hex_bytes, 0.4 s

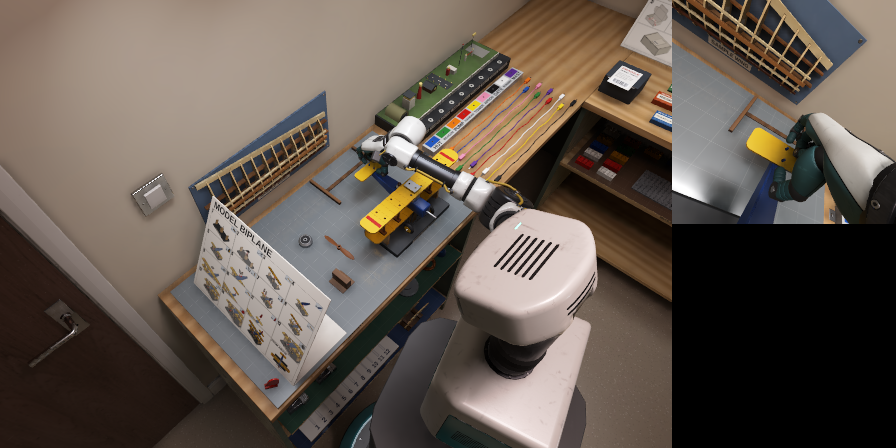R 63 1091 946, -3 100 -5, -70 2 72, 24, tips 17 19 106, 16 74 107, 6 43 71, -10 40 61, -22 40 56. Base. Camera 2071, -3 82 57, 100 4 0

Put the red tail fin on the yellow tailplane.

8187FB6D3800800800BE18008008008008008008008008108037FA8117FC7FB81E800800800
